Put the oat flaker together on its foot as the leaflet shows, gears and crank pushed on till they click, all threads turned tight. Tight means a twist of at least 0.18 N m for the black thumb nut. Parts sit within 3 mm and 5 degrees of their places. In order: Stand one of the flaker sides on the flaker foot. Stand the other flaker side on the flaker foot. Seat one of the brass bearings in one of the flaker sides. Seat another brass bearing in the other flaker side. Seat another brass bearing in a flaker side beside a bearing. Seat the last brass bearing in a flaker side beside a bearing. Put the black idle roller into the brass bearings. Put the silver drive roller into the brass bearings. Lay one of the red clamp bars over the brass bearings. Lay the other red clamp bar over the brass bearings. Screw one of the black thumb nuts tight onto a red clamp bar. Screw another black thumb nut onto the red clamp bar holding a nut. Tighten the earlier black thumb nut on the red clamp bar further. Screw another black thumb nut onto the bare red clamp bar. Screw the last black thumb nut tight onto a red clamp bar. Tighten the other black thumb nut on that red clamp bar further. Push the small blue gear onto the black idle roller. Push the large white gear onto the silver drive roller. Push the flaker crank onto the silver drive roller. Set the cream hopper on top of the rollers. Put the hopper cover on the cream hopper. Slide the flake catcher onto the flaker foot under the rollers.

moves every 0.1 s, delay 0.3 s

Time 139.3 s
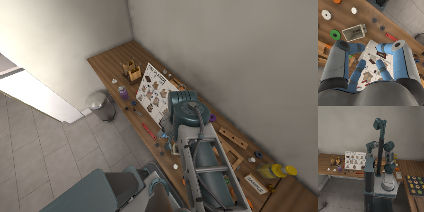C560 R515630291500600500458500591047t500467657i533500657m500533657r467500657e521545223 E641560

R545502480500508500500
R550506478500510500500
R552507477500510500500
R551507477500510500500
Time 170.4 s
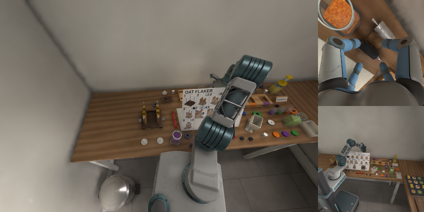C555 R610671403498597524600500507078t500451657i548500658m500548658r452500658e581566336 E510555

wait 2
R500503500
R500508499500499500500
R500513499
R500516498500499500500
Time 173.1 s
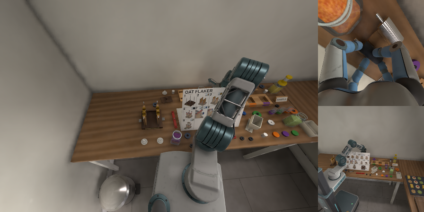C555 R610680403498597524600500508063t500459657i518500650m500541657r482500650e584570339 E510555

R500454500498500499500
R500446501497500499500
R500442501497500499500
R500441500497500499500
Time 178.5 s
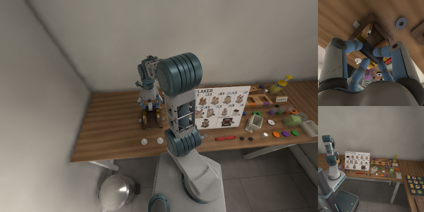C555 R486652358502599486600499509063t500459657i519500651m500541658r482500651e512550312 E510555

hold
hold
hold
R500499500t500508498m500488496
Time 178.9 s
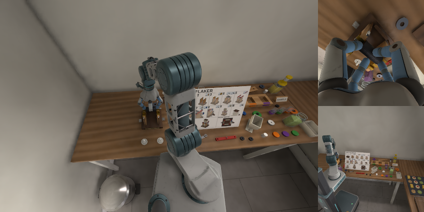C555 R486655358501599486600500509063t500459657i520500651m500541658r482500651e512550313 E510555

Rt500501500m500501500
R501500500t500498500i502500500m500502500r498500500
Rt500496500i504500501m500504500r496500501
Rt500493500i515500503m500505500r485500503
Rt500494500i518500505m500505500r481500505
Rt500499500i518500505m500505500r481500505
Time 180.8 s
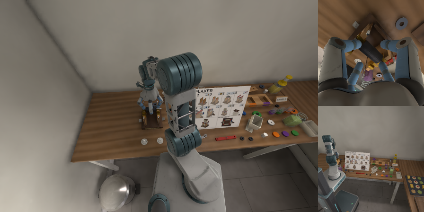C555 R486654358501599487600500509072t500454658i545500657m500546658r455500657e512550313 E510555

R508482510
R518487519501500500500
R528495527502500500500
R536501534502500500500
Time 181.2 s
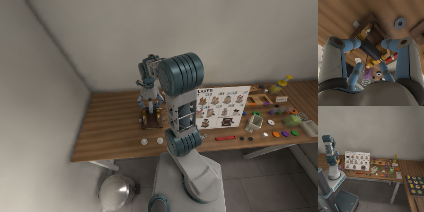C555 R487650359501599487600500509077t500452658i547500657m500548658r452500657e513549312 E510555

R540505537502500500500
R542507538503500500500
R542507539503500500500
R542506539503501500500
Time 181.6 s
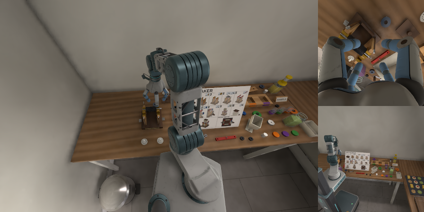C555 R497647369501599489600500509078t500452658i548500657m500548658r452500657e518550316 E510555

R542506538504501500500
R542506537504500500500
R543506536503500500500
R546505532503500500500
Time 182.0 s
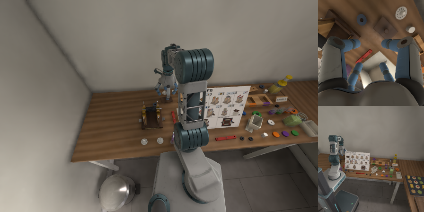C555 R515650386501600492600500509078t500452658i548500657m500548658r452500657e526554327 E510555

R549503525504500500500
R552501519504500501500
R554500516503500501500
R556500514503501500500
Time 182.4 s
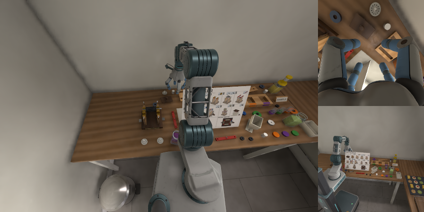C555 R534652401501600496600500509078t500452658i548500657m500548658r452500657e536560337 E510555

R555500513503501500500
R555500513503500500500
R556500514503500500500
R556500514503500500500
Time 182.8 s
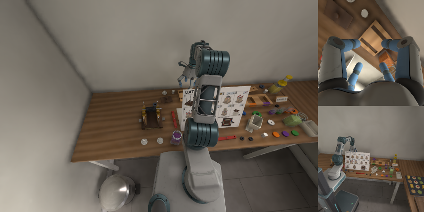C555 R556653409500600500600500509078t500452658i548500657m500548658r452500657e548563341 E510555

R555500514503500500500
R555500514504501500500
R554502513504501500500
R546510511503500500500
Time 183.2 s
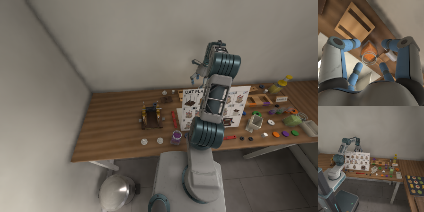C555 R580653415499600504600500509078t500452658i548500657m500548658r452500657e562568345 E510555

R536520509503500500500
R521532506503500500500
R509540503
R502536501502500500500
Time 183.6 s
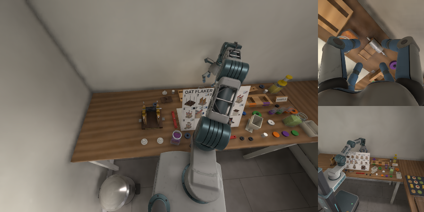C555 R602654421499600508600500508078t500452658i548500657m500548658r452500657e577579349 E510555

R500526500
R500513499
hold
hold
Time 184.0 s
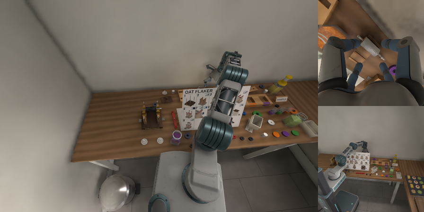C555 R608669422499599511600501508078t500452658i548500657m500548658r452500657e581586351 E510555

hold
R500503500
R499508501
R499513501500499499500
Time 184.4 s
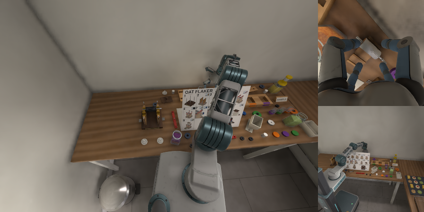C555 R608672422499599512600500508078t500452658i548500657m500548658r452500657e581587351 E510555

R500515500
R500513500
R500509500
R500504500
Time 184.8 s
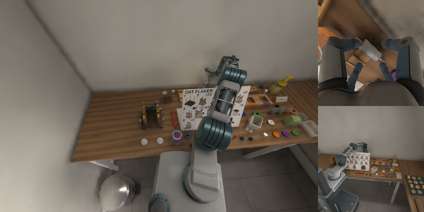C555 R608675422499599512600500508078t500452658i548500657m500548658r452500657e581588352 E510555

hold
hold
Rt500512500i489500500m500488500r511500500
Rt500504499i495500499m500494499r505500499
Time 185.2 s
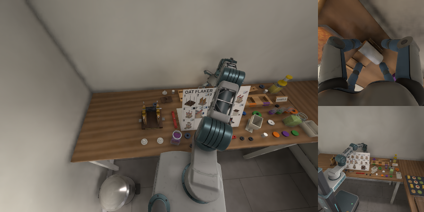C555 R608679422499599512600499509078t500452657i548500657m500548658r452500657e581590353 E510555

Rt500509498i487500497m500486497r514500497
Rt500512496i481500494m500479493r519500494
R500500500t500514496i480500494m500478493r520500494
Rt500515496i485500495m500477493r515500495
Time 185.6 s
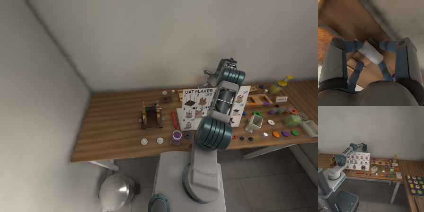C555 R608679422499599512600500509067t500457657i542500657m500543658r458500657e581590353 E510555

Rt500515496i492500498r508500498
Ri497500500r503500500
hold
R500498500
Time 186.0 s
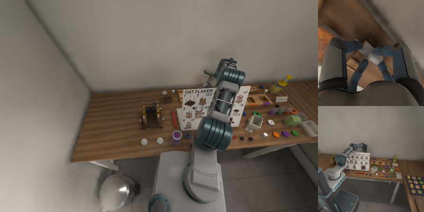C555 R608680422500599512600499509063t500459656i522500651m500541657r479500651e581590353 E510555

R500494500
R498486500
R494476500
R487468499501500500500
R478461499502500500500
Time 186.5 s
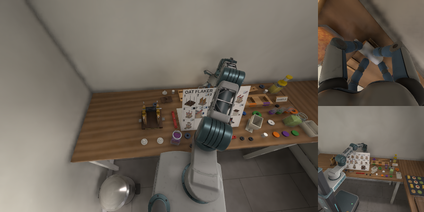C555 R608679422499599512600499509063t500459657i520500651m500542657r480500651e581590352 E510555

R470458499502500500500
R465457499502500499500
R464457499502500499500
R464456499502500500500
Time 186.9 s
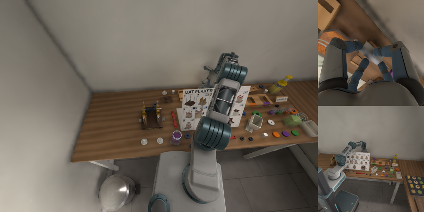C555 R603667422500599514600499509063t500460656i520500651m500542658r480500651e577581350 E510555

R465457498502500500500m500476492
R464459498502499499500
R462465494502499499500
R459475487502500500500
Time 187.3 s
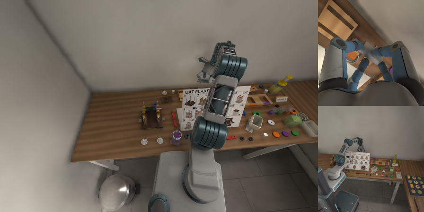C555 R588649422500599517600498509063t500460657i520500651m500542658r480500651e566568344 E510555

R457485480502500500500
R456493475502500499500e467479471
R454497472502500499500
R453498470502500499500
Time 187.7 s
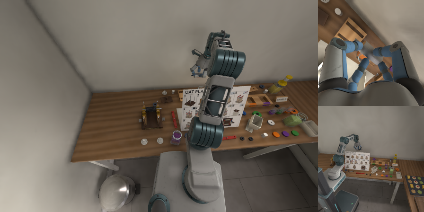C555 R572635419501598520600497509063t500459657i520500651m500542658r480500651e555559336 E510555

R455498470502500500500
R454499470502499500500
R453499470502499499500
R453498470502500499500
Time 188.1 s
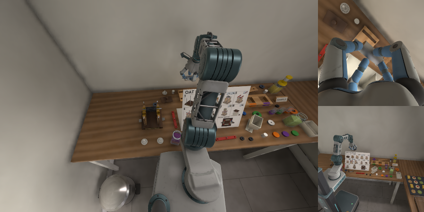C555 R552634408503597524599495509063t500459657i520500651m500542658r480500651e542551323 E510555

R454498470502500500500
R454498471502500500500
R454498471502500499500
R454499470502500499500
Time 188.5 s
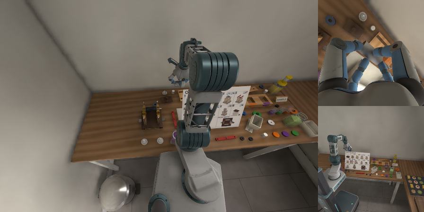C555 R533634395503596528599494509063t500459657i520500651m500542658r480500651e532547309 E510555

R456500468502499499500
R460502466502499499500
R465506462502500500500
R471510457502500500500
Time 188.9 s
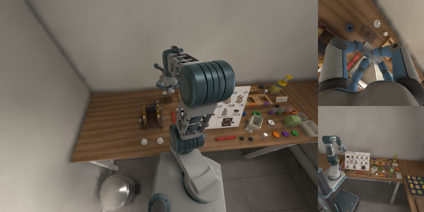C555 R513634383504595531599493509063t500459657i520500651m500542658r480500651e524545297 E510555

R475513454502500499500
R477514453502500499500
R479515458502500499500
R483516466e492501482
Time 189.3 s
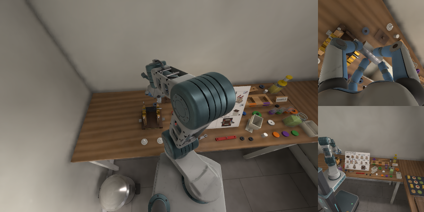C555 R498637367504594534599492509063t500459657i520500651m500542658r480500651e520545285 E510555

R489516477501499500500e485500486
R495513488e482499490
R498507495500500500500e485499495
Re493500498
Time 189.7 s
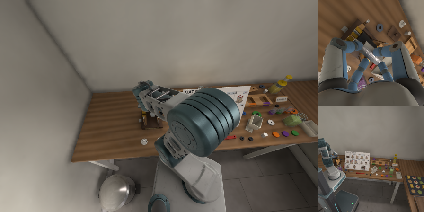C555 R489644350506593537599490509063t500459657i520500651m500542658r480500651e518546275 E510555

hold
hold
hold
hold
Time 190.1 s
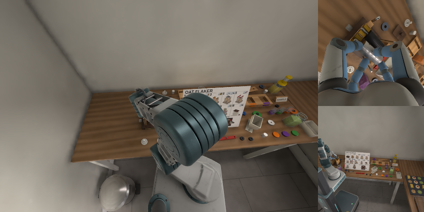C555 R487649346505592538599490509063t500459657i520500651m500542658r480500651e513545272 E510555

R500501499
R500503499501500500500e495500499
R498504499e492500499
R496503499e492500500
R497503500e493500501
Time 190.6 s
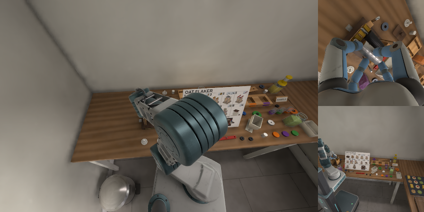C555 R487649346505593538599490509063t500459657i520500651m500542658r480500651e512545272 E510555

R499503500e494500500
R501502499500500503500e496501496
R502502499500500506500e498500494
R503502500500500506500e498500494
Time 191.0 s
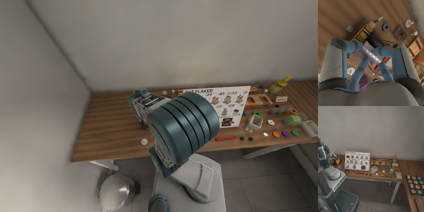C555 R486651346505592538599490509063t500459657i520500651m500542658r480500651e509545273 E510555

R503502500500500505500t500514497m500475491
Re498501497
hold
hold
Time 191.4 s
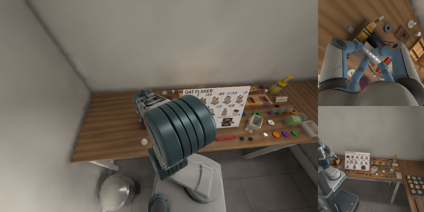C555 R486653346500593538599497509063t500459657i520500651m500542658r480500651e507545271 E510555

hold
R501501500500500501500
R501504499e496500501
R501503499501499501500e496501499
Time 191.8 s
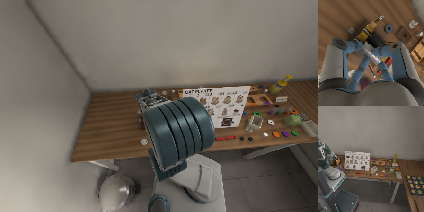C555 R487653346498593538600499509063t500459657i520500651m500541657r480500651e507545271 E510555

hold
hold
hold
R500500500t500510497m500482494r499500500
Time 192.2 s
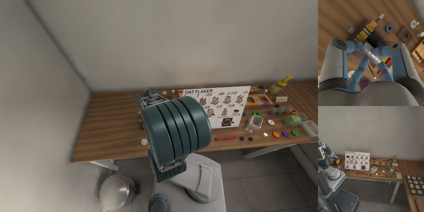C555 R487655346496592538600500510063t500459657i520500651m500541657r480500651e506545271 E510555

Rt500504499m500494498r499500500
Rt500499500i501500500m500501500
Rt500497500i503500500m500503500r497500500
Rt500495500i506500501m500504500r495500501
